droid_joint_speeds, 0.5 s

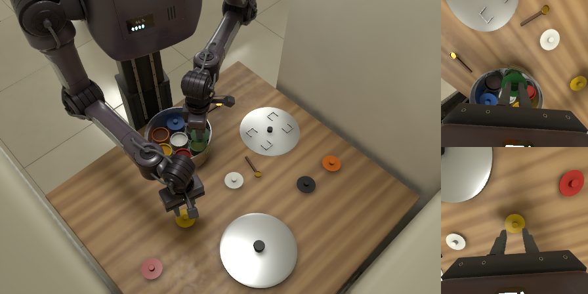R joints -2 -1 -17 96 -20 -95 37, 411 -86 931, 0 -1 -100, 0 -100 1, 34. L joints -21 22 -44 127 2 -97 103, 227 58 977, 0 0 -100, 84 -55 0, 14. Torso joints 931. Base. Camera 907 -237 2016, -48 26 -84, 47 88 0

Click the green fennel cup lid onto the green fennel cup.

[0.00, 0.00, 0.00, 0.00, 0.00, 0.00, 0.00, 0.70, 0.01, 0.04, -0.06, -0.05, 0.00, 0.07, 0.06, 1.00, 0.000, 0.000, 0.000, 0.000]
